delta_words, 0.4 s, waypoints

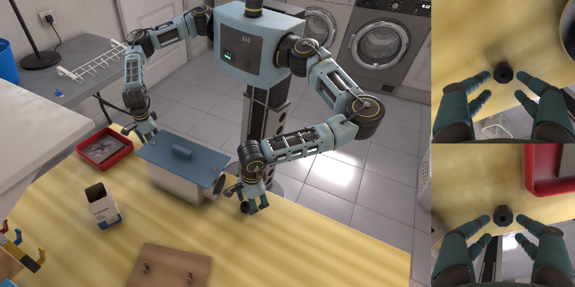R -262 728 769, 6 100 7, -70 0 72, 42, tips 18 -29 131, 19 29 131, -19 29 132, -19 -29 131. L 107 729 486, 8 100 4, -46 0 89, 41, tips 19 29 131, 19 -28 131, -19 -29 131, -19 28 131. Base. Camera 756, -1 69 72, 100 1 0

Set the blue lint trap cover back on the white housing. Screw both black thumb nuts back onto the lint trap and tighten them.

R down 12 tipaway 0 close 1t500500500i500500500m500500500r500500500 L down 12 away 1 tipaway 0 close 1i500500500m500500500r500500500 B500500500
